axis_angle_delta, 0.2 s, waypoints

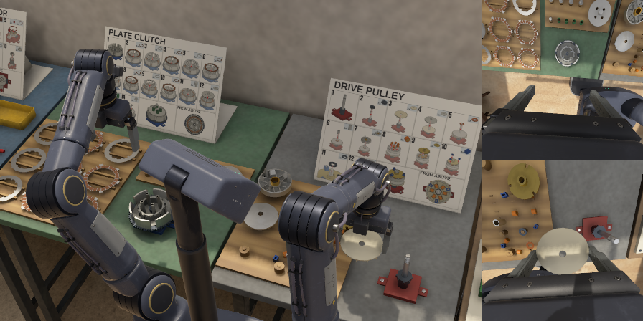R 379 -217 148, 0 0 -100, -1 -100 0, 101. L 323 391 357, 0 0 -100, 0 -100 0, 110. Base. Camera -654 -397 1432, 65 30 -70, 37 -93 -6

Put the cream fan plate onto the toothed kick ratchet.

right position: 0.6 -5.4 0.9; rotation: -0.97 -0.12 -0.22 0.4; gripper: 9.1
left position: 0.0 0.0 0.0; rotation: 0.93 -0.37 0.05 0.1
base: 0.0 0.0 0.0
